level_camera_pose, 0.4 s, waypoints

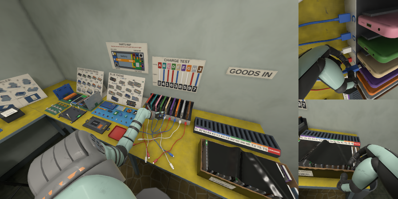R 454 448 -21, -40 82 40, 71 0 70, 14, tips 14 21 91, 14 58 92, 6 37 62. L 104 574 548, 96 -6 29, -4 -100 -7, 3, tips 15 -28 90, 17 -48 92, 6 -38 53. Base. Head 43 35. Camera 1462, -2 61 79, 100 4 0
R614612245460582540571500570014t500500500i500500500m500500500 L526644387596494529496400493003t500500500i500500500m500500500 B500500500 E500500

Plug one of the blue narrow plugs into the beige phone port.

Ri500501500 L527644388595492529494400493000t501492496i501508495
